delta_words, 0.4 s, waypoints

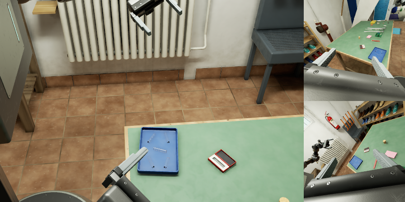R 26 411 279, 46 30 84, 72 43 -55, 110. L 37 456 902, 58 33 -74, -81 35 -48, 109. Camera 731, 0 66 75, 100 0 0

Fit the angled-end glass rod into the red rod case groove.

R right 1 down 1 near 1 tipaway 0 L right 5 down 36 near 88 tipaway 12 cw 11 tipleft 7 close 69
